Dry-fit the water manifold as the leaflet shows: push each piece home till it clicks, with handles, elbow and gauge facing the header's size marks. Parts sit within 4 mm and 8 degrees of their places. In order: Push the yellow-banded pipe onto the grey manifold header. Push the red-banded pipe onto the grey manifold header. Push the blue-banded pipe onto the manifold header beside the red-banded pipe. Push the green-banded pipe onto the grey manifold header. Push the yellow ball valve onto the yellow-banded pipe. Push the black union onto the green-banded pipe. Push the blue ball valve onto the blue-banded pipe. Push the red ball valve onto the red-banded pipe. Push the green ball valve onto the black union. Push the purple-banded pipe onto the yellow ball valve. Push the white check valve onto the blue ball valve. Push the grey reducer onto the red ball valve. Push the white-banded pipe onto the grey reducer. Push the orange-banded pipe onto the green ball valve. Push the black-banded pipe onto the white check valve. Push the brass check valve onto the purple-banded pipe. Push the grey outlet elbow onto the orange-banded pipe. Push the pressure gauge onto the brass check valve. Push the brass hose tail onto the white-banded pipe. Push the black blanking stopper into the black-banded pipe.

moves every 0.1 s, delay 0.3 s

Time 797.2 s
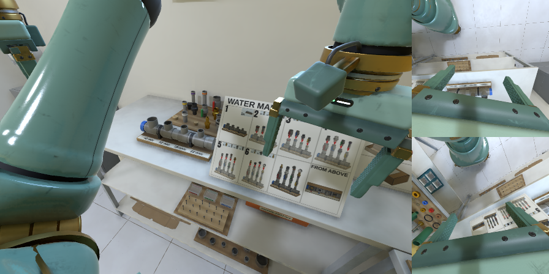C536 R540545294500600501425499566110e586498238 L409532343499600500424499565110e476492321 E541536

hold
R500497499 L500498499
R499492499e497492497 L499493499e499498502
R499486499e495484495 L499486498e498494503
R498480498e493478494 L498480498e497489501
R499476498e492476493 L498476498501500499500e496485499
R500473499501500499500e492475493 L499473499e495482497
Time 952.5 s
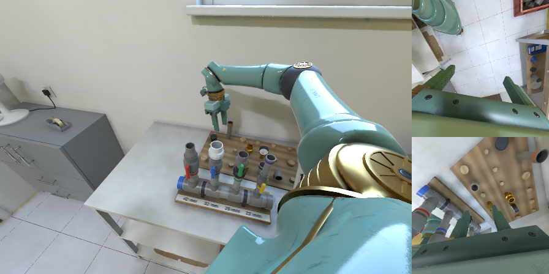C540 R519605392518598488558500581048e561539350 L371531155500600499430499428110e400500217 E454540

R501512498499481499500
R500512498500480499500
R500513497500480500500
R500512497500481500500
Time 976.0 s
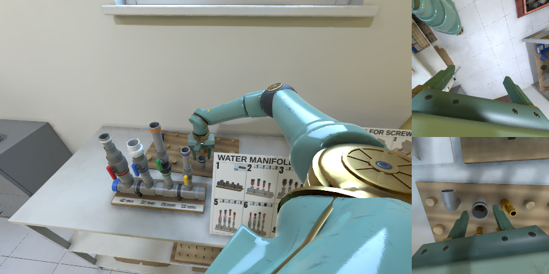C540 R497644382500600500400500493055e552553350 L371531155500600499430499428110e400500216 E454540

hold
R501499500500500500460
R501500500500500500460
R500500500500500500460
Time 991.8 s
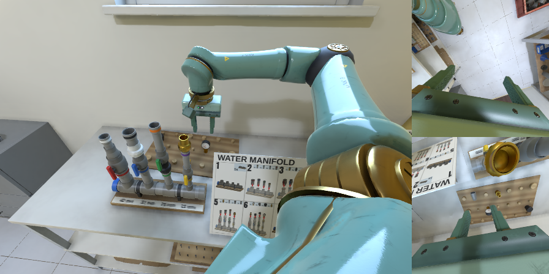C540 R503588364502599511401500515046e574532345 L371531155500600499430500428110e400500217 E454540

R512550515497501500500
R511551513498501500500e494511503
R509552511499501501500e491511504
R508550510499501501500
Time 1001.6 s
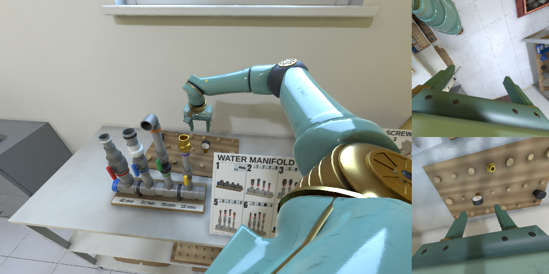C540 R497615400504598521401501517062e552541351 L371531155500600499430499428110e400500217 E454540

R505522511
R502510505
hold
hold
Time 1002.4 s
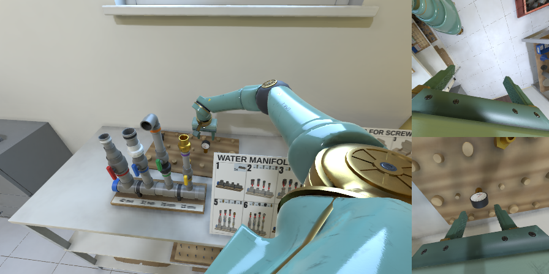C540 R502633409505597525402500518062e548550351 L371531155500600499430499428110e400500217 E454540

R500525500
R500520499
R500513499
hold
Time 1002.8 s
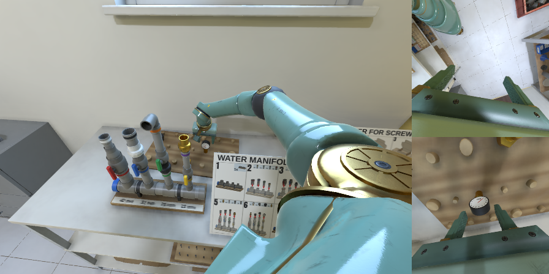C540 R503642410505597525402500518062e545555350 L371531155500600499430499428110e400500217 E454540

hold
hold
R500500500500500500460
R500500500500500500460
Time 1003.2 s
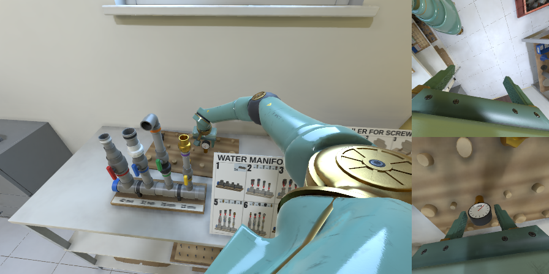C540 R502646410505597526402500518062e544557350 L371531155500600499430499428110e400500217 E454540

R500500500500500500460
R501500500500500501490
R501498500500500501490
R500486500500500500490
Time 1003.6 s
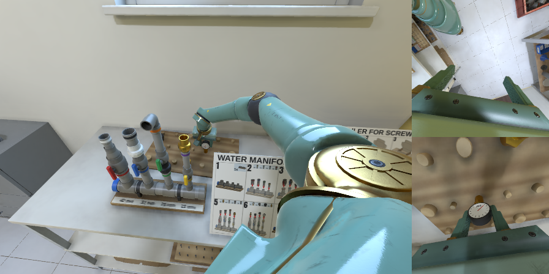C540 R502646410505597526402500518045e543557350 L371531155500600499430499428110e400500217 E454540

R499472499
R499460493
R498452486
R496450479
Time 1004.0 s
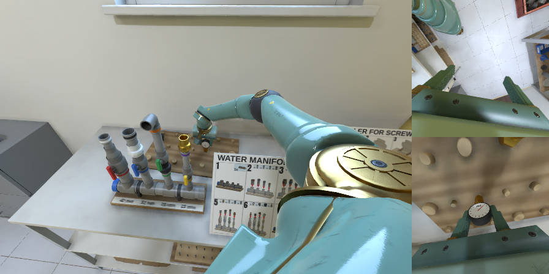C540 R502640410504597526402499518045e546554350 L371531155500600499430499428110e400500216 E454540

R494452474
R493454472499499499500
R493454471
R493454471500499500500
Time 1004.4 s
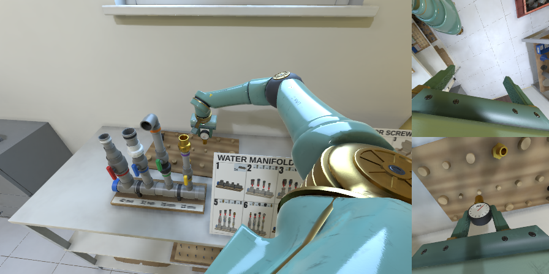C540 R501620402504596526402499518045e556542351 L371531155500600499430499428110e400500217 E454540

R493455471500499500500e509478496 Le500500500
R493455471
R492455469499499499500
R492457467
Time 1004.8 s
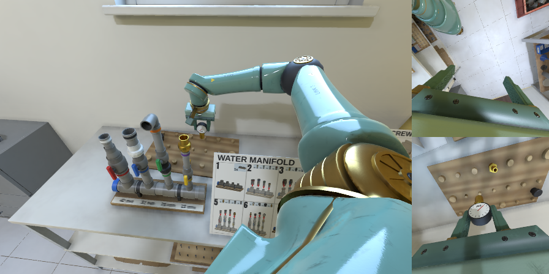C540 R498601389503596527401499516045e562533349 L371531155500600499430499428110e400500217 E454540

R491458465499499500500
R491460463499499500500
R491460462
R491460462500499499500
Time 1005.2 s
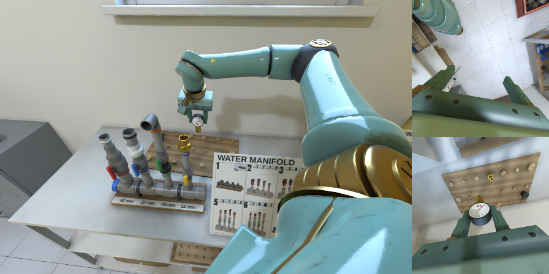C540 R494583376503596526401499515045e563525348 L371531155500600499430499428110e400500217 E454540

R491461463500498499500
R490462462
R490463461499499500500
R490468461499499500500
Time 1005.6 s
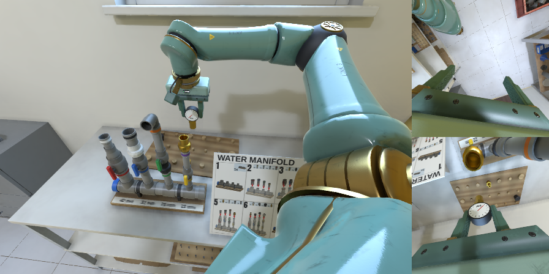C540 R491566360503596527401499513045e561517346 L371531155500600499430499428110e400500217 E454540

R492477464
R495492478
R498504491499499500500
R500507499
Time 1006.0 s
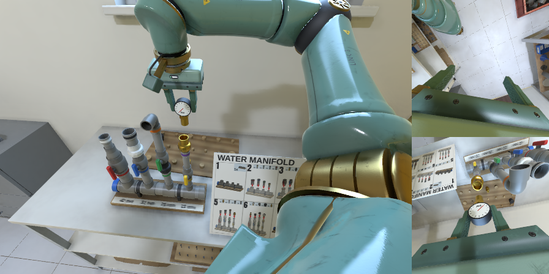C540 R487553344502596526401499511045e556508344 L371531155500600499430499428110e400500217 E454540

hold
hold
hold
R500510500501500500500
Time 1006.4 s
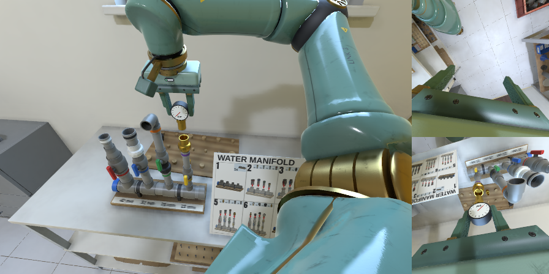C540 R486555342502597526401500511045e555509344 L371531155500600499430499428110e400500216 E454540

R500521501
R501522501
R501517500
R500514499500499500500
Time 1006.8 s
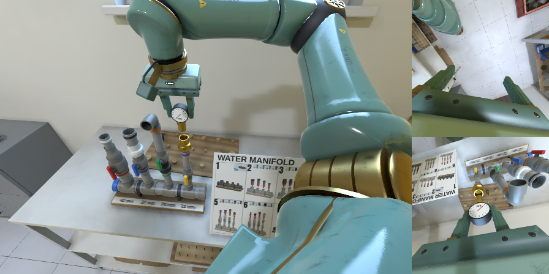C540 R486559342502596527401500511045e555511345 L371531155500600499430499428110e400500217 E454540

R500514499
R500515500
R501514500
R501508499
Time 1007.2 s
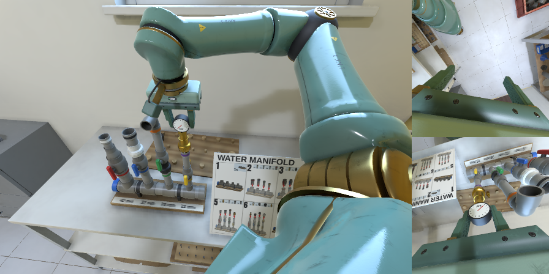C540 R486566342502596527401500510045e554514346 L371531155500600499430499428110e400500217 E454540

hold
hold
hold
R500502499
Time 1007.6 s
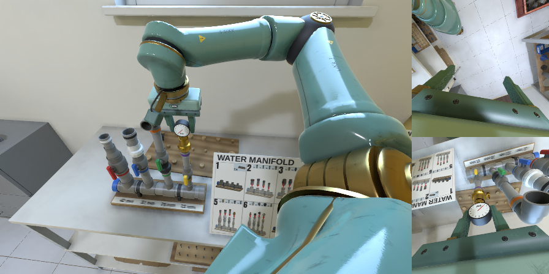C540 R486569343502596527400500510045e554516347 L371531155500600499430499428110e400500217 E454540

R500498499
hold
hold
hold
R500498498500500500517
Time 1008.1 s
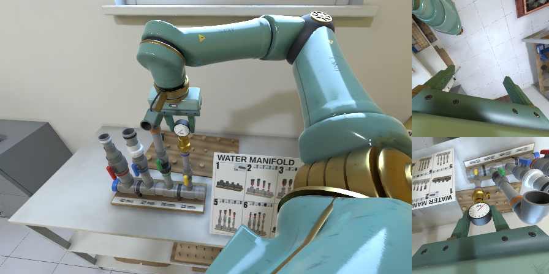C540 R486568342503596527400500510045e554515346 L371531155500600499430499428110e400500216 E454540

hold
hold
hold
R501492500
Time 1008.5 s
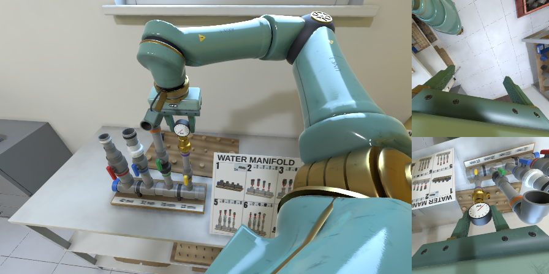C540 R486568342503596527400500510062e554515346 L371531155500600499430499428110e400500216 E454540

R500477501
R499471510499499500470
R496475525496497500500
R495490539493496500500
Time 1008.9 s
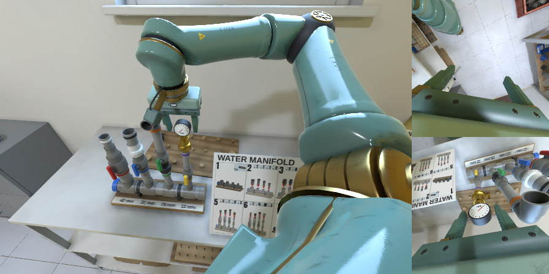C540 R486566342503596527400500510062e554513346 L371531155500600499430499428110e400500216 E454540

R494507546492496500500
R494523547492495500500
R494534543493495500500
R495541538494496500500
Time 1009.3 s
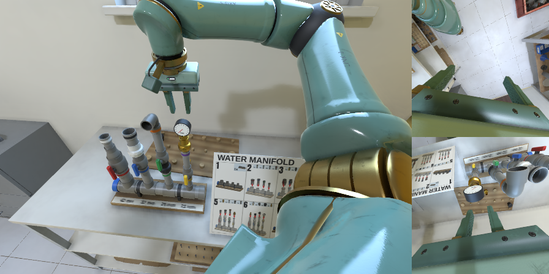C540 R484558354501598519400500505032e555513346 L371531155500600499430499428110e400500217 E454540

R496545533495496500500
R497549527496497500500
R498553517498498501500
R499557511499499501500
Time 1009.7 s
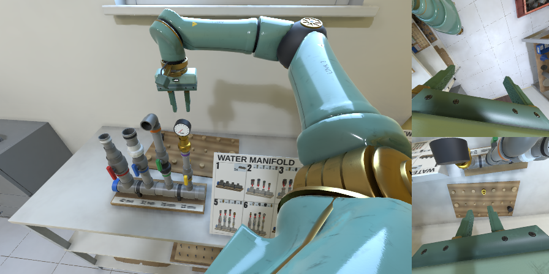C540 R482573372501600508400501499032e550521349 L371531155500600499430499428110e400500217 E454540

R499558509499499501500
R499558508499499500500
R499558508499499500500
R499558508499499501500
